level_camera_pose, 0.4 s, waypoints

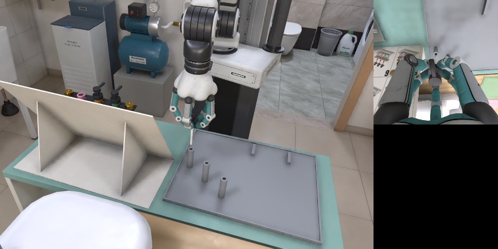R 39 457 634, 0 100 0, 27 0 -96, 23, tips 0 -22 143, 18 -7 145, 11 15 144, -10 14 144, -19 -6 145. Base. Camera 634, 3 60 80, 100 -5 0
R510614409500600500527500404023t500500500i500500500m500500500r500500500l500500500 B500500500

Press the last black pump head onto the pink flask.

R504611409500600500527500404008t500523485i463514468m477470470r522471470l538510469
